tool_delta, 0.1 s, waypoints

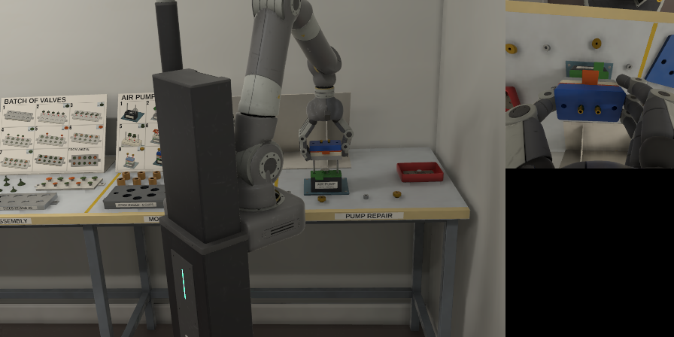R 197 585 1778, -1 100 -1, -100 -1 8, 93, tips 0 -60 176, 30 55 178, 0 55 178, -30 55 178. Base. Camera 1521, -2 33 94, 100 5 0

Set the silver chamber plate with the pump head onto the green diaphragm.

R500500503500500500486t500518499i500490500m500491500r500490500 B500500500
